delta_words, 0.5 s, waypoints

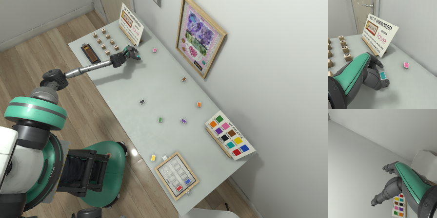R -40 446 -141, 75 -17 64, 66 13 -74, 96, tips 15 -12 123, 21 106 124, 4 106 125, -13 107 122, -28 104 102. L -146 966 744, 65 73 22, 32 0 -95, 26, tips 15 -18 125, 15 -76 126, 6 -44 74, -10 -40 66, -22 -39 59. Base. Camera 1004, 3 94 35, 100 -3 0

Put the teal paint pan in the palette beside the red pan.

R right 0 L left 2 down 22 away 1 tipaway 0 close 1t500501500i500501500m500500500r500500500l500500500 B500500500
